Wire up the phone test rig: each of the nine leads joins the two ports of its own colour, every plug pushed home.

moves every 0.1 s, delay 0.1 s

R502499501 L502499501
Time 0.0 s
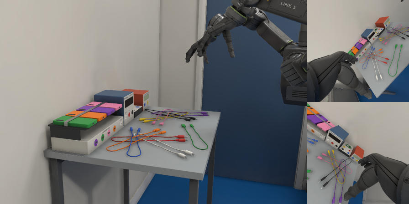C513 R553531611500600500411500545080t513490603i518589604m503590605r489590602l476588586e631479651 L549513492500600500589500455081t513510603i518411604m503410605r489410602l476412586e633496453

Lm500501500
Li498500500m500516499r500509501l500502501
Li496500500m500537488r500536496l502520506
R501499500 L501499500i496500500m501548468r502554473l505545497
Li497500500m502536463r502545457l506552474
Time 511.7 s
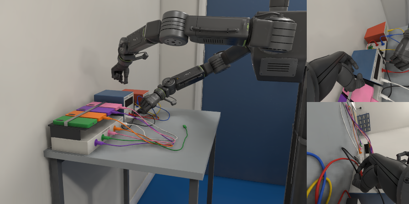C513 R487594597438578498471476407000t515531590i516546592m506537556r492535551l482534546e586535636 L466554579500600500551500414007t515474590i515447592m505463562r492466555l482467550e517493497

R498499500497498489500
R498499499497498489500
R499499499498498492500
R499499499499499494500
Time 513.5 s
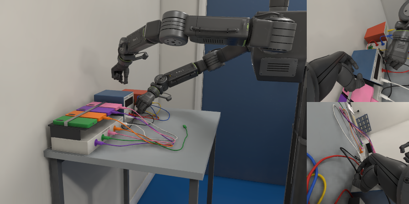C513 R484594598450586493471476408000t515531590i516546592m506537556r492535551l482534546e578532633 L466554579500600500551500414007t515474590i515447592m505463562r492466555l482467550e517493497

R498499501501501504500
R497499501502501505500
R497499501
R498499501501501503500
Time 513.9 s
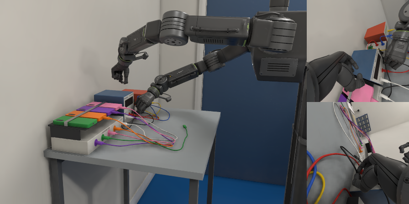C513 R483594598446584495471476407000t515531590i516546591m506537556r492535551l482534546e579533633 L466554579500600500551500414007t515474590i515447592m505463562r492466555l482467550e517493497

hold
Rt500503499i501497499
Rt500504499r500500499
Ri501496499m500500499r500501499l500500499
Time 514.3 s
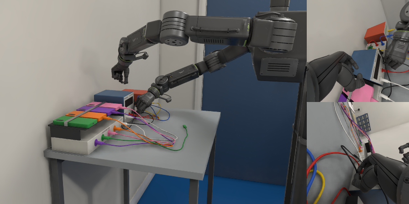C513 R483594598445583496471476407000t515531590i516546591m506537557r492535550l482534546e579534633 L466554579500600500551500414007t515474590i515447592m505463562r492466555l482467550e517493498

Ri500496498r500501498
Rm500500498
hold
R498499499501500501500t500506498i501495498r500500499l500501499
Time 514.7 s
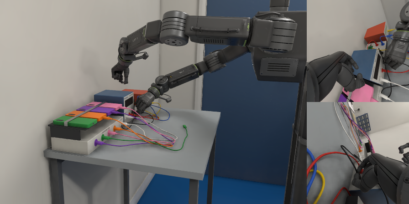C513 R482594598445583496471476408000t515531590i516546591m506537555r492535549l482534545e579534633 L466554579500600500551500414007t515474590i515447592m505463562r492466555l482467550e517493498

R497499500501500502500i501494497m500501499
R496499500501500503500m500501498r500501498l500501499
R495499502t500506497l500500499
R494499503
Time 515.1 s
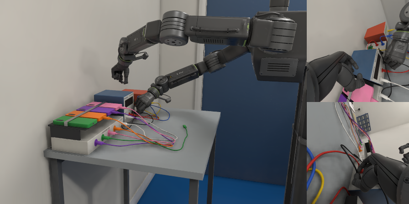C513 R482594598443582496472476407000t516531590i516546591m506538553r492536547l482535543e579534632 L466554579500600500551500414007t515474590i515447592m505463562r492466555l482467550e517493497

R494500504
R493501504500501500500
R492501503
R492499502
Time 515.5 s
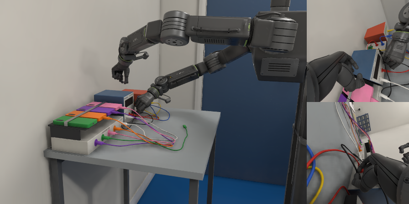C513 R481594599443582496472476407000t516531590i516546591m506538553r492536547l482535543e578535631 L466554579500600500551500414007t515474590i515447592m505463562r492466555l482467550e517493498

R492498502
hold
hold
R496499503
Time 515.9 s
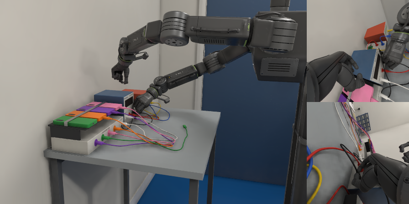C513 R480594599443582496471476407000t516531590i516546591m506538553r492536547l482535543e578535630 L466554579500600500551500414007t515474590i515447592m505463562r492466555l482467550e517493498

hold
hold
hold
R498499502
R500499500t500504499i501497499m500499501r500499501l500500501
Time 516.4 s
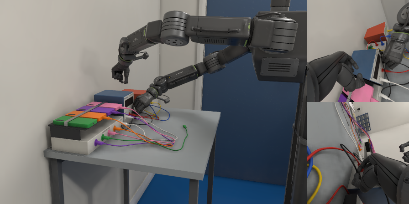C513 R480594599443582496471476407000t516531590i516546591m506538553r492536547l482535543e578535630 L466554579500600500551500414007t515474590i515447592m505463562r492466555l482467550e517493498

R501499499t499500500i500502500m500499505r500499504l500500503
R503499498t499496501i499506501m499499506r500499505l500499504
R504498498t499495501i499507501r500498507l501498506
R507495497t499494501i499507501m500500505r500499505 L502499498500501500500
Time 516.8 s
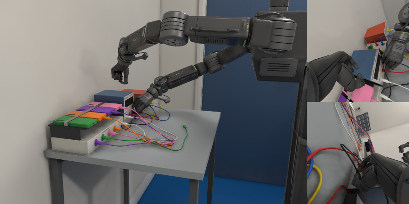C513 R481594599443582497471476408004t515528590i515552592m505537559r492534553l482533548e579535632 L465554579500600500551500414007t515474590i515447592m505463562r492466555l482467550e517493498

R513486498t499497500i499503500m500500502r500499503 L505501498500503501500
R520477499498502500500t500499500m500500503 L510503498500507501500
R524464503494505499500i500499500r500500501 L518509498500515502500
R524455507489509498500 L526514498500522502500
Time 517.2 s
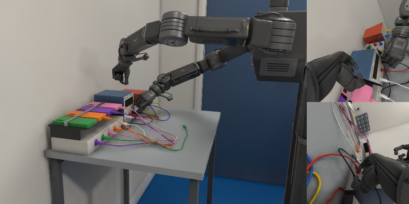C513 R487586599443582496467473410007t515526590i515553592m505536562r492534555l482533550e584530638 L469556579499600500542500409007t515474590i515447592m505463562r492466555l482467550e516494496

R519444512484513498500 L533519497501529502500
R513439515480517497500 L537521497501533503500e498524486
R501438517477519498500 L539523497501535503500e499524491
R489441518476520499500 L540523497501535503500
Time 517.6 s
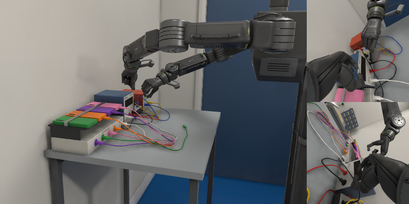C513 R491569604444582490453458423006t515526590i515553592m505536562r492534556l482533550e593520647 L479562578496600501511502401007t515474590i515447592m505463562r492466555l482467550e515501491

R479449517477519500500 L540524498501536503500
R474458515480518500500 L540524497501536503500
R476469510484514501500 L540524497501536502500
R482479506489510501500 L540523496501536502500
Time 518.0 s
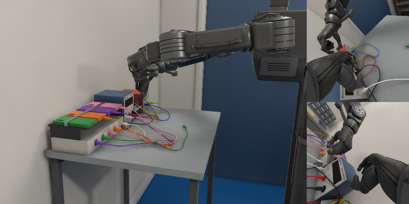C513 R482553609440578481438441449006t515526590i515553592m505537562r492534556l482533550e592516648 L494572578494600504464502407007t515474590i515447592m505463562r492466555l482467550e516509489

R491488503 L540523497502536502500e506522508
L540523497503536502500e506520511
L539523497503536501500
L539523497503535501500
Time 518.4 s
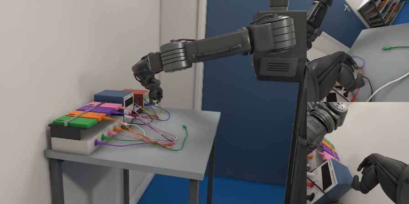C513 R480551610439577481437439453006t515526590i515553592m505537562r492534556l482533550e591516648 L507580577494599510429503429007t515474590i515447592m505463562r492466555l482467550e518516492

L539523497503535501500
L539523497503536501500
L539523497503536501500
L538523497503535501500e511513523
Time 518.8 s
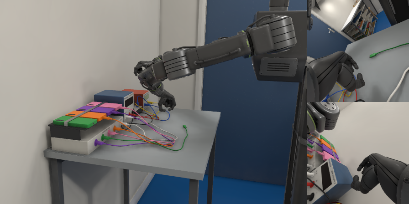C513 R480551610439577481437439453006t515526590i515553592m505537562r492534556l482533550e591516648 L520588577498599515407504464007t515474590i515447592m505463562r492466555l482467550e521523497

L534520498502531501500
L529517497502526501500
L521512498501519501500
L515508498501513500500
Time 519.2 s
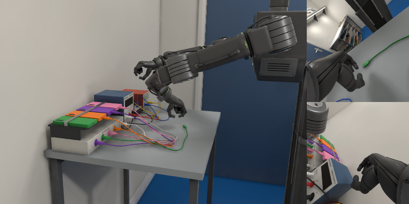C513 R480551610439577481437439453006t515526590i515553592m505537562r492534556l482533550e591516648 L529594577502598517400503492007t515474590i515447592m505463562r492466555l482467550e524526503

L508504498501507500500
hold
hold
hold
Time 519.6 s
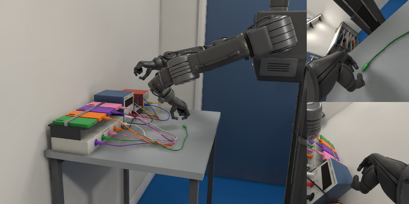C513 R480551610439577481437439453006t515526590i515553592m505537562r492534556l482533550e591516648 L530594577503598518400504497007t515474590i515447592m505463562r492466555l482467550e525527504

L501499499
hold
R501499498
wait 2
R500498498 L504502495500499500500
L508506491500498500500
L513511485500497500500
R501499498 L517515482500496500500
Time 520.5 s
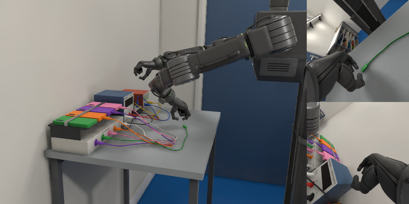C513 R480551610439577481437439453006t515526590i515553592m505537562r492534556l482533550e591516648 L532596575502598518400503495007t515474590i515447592m505463562r492466555l482467550e524528501

L515517484
L511517488500497500500
L506514493e502505498
L503511496
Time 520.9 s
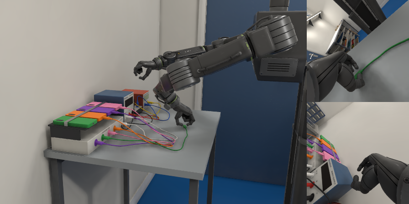C513 R480551610439577481437439453006t515526590i515553592m505537562r492534556l482533550e591516648 L536602570502598518400503491007t515474590i515447592m505463562r492466555l482467550e525531497

hold
hold
L501501499
Lt500498500i500503500
Lt500496500i501505500
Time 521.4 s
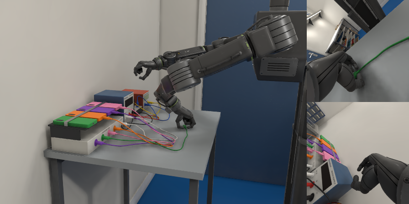C513 R480551610439577481437439453006t515526590i515553592m505537562r492534556l482533550e591516648 L536603570502598518400504491006t515474590i515447591m505463562r492466555l482467550e525531497

hold
Li500504500
Lt500498501i500504501
Lt500498501i500504501
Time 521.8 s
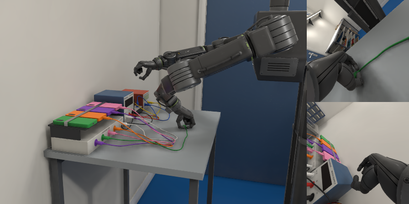C513 R480551610439577481437439453006t515526590i515553592m505537562r492534556l482533550e591516648 L537603570502598518400504491000t514470590i515453591m505463562r492466555l482467550e525531497

Lt500497501i500504501
L500501498t500499500i500500501
Lt500499499i500502499
Lt501496498i501505498m500500497r500500497l500500498
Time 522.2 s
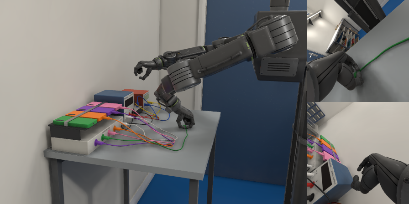C513 R480551610439577481437439453006t515526590i515553592m505537562r492534556l482533550e591516648 L537603570502598518400504491000t514469591i516454592m505463562r492466555l482467550e525531497

Lt501496498l501500498
hold
Lm500500497r500500498l501500498
Lr500500498
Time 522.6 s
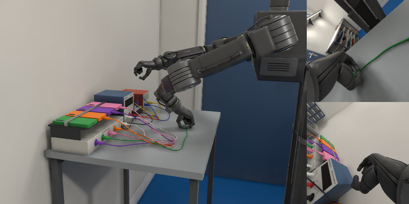C513 R480551610439577481437439453006t515526590i515553592m505537562r492534556l482533550e591516648 L537603570502598518400504491000t515469590i516455591m505463558r492466552l483467547e525531497

Lm500500497r500500498l500500498
hold
Lm500500498r500500498l500500498
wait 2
L500498498
L500495498m500499499r499499499l500499499
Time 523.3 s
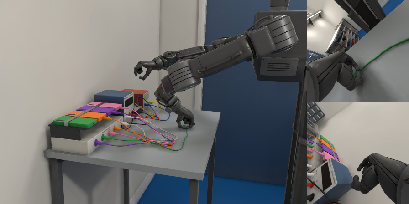C513 R480551610439577481437439453006t515526590i515553592m505537562r492534556l482533550e591516648 L537603570502598518400504491000t515469590i516455591m505463555r492466549l482467545e525531497

L497486496500499500500
L493474491500496501500i500503498
L483462482500491501500t500497499m500500501r500500501l500500501
L472454471499484502500m500501502e482471456
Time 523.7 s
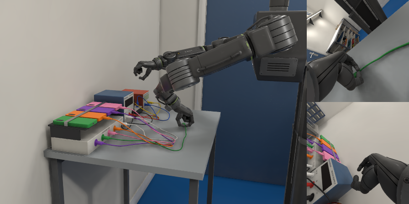C513 R480551610439577481437439453006t515526590i515553592m505537562r492534556l482533550e591516648 L534596568500598518401503487000t515469590i516455592m505462554r491465549l482466544e522527492

L463450463499479502500r500500502e483467447
L458450458499476502500e488466442
L455454455499476502500e494469443
L452461453499475502500t501496498i501504498e499472446
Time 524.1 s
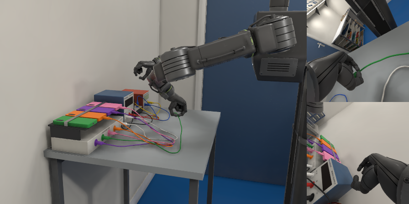C513 R480551610439577481437439453006t515526590i515553592m505537562r492534556l482533550e591516648 L520580555493599516408500462000t514469590i516455592m505463556r491465550l482466545e517516473

L449472450498475503500r500500499
L447482448498475503500t501495498m500499499r500499498l500500499
L445491446498475502500
L443497444498475502500e511493464
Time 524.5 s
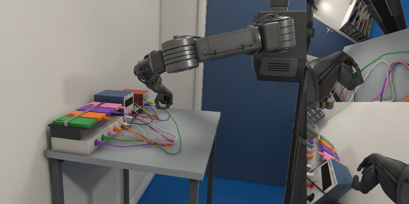C513 R480551610439577481437439453006t515526590i515553592m505537562r492534556l482533550e591516648 L504573540487598512420497440000t515469590i516455592m505463556r491465549l482466545e519510456

L442501444498475502500t500496498m500500499e510494471
L442505444497475502500
L443509445497475502500i501505497
L444513446497476502500l501499500
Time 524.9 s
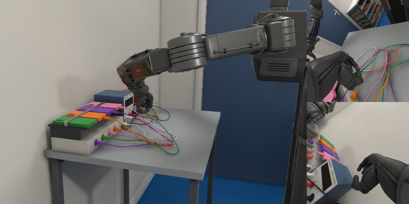C513 R480551610439577481437439453006t515526590i515553592m505537562r492534556l482533550e591516648 L484573522483598505441494419000t515469590i516455592m505463554r492464549l482466544e522509447

L447515451497477502500
L451514458497480502500
L459511469497485502500e495505514
L467508482498490502500e493503519
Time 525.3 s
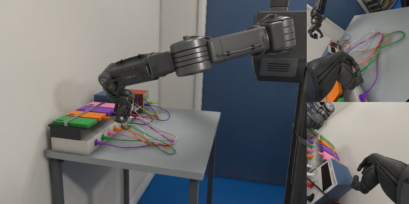C513 R480551610439577481437439453006t515526590i515553592m505537562r492534556l482533550e591516648 L466578506482598498464491407000t514469590i517455592m505463554r492464549l482465544e522512448

L476504492499494502500
L484502499
L492500502
L497500501t501497499i500503498
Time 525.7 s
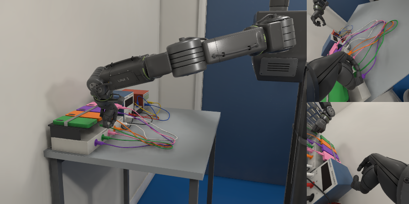C513 R480551610439577481437439453006t515526590i515553592m505537562r492534556l482533550e591516648 L458580502481598495471489405000t514469590i517455592m505463554r492464549l482465544e521512453

Lm500500501r500501501l500501501
L501499500t500497499m500500502
Lr500501502
Ll500500501
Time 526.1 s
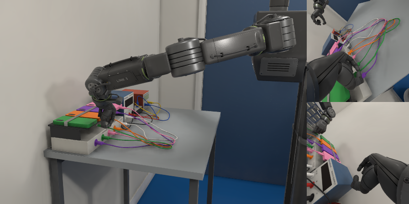C513 R480551610439577481437439453006t515526590i515553592m505537562r492534556l482533550e591516648 L457580503480598495471489405000t515469591i516455592m505463556r492465549l482466545e520512453

hold
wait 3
L502499501
hold
hold
